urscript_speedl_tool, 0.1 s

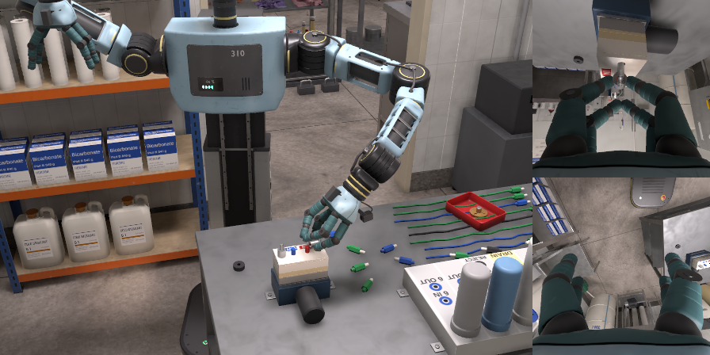R -457 418 1252, 0 100 0, 100 0 -3, 112, tips 19 -66 131, 19 66 131, -19 66 131, -19 -66 131. L 84 760 1041, -66 71 -25, 35 0 -94, 12, tips 18 12 131, 19 -16 131, -19 -6 129, -19 7 128. Base. Camera 908, -1 50 87, 100 2 0

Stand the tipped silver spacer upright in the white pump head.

speedl(in_tool([0.004, 0.000, -0.001, 0.00, 0.00, 0.00]), a=5) # right
rq_move(0) # right
set_thumb([0.000, 0.000, 0.000]) # right
set_index([0.000, 0.000, 0.000]) # right
set_middle([0.000, 0.000, 0.000]) # right
set_ring([0.000, 0.000, 0.000]) # right
speedl(in_tool([-0.060, -0.007, -0.050, 0.02, 0.00, 0.28]), a=5) # left
rq_move(255) # left
set_thumb([0.000, 0.000, 0.000]) # left
set_index([0.000, -0.010, 0.005]) # left
set_middle([0.000, 0.000, 0.000]) # left
set_ring([0.000, 0.000, 0.000]) # left
set_base([0.000, 0.000, 0.00])
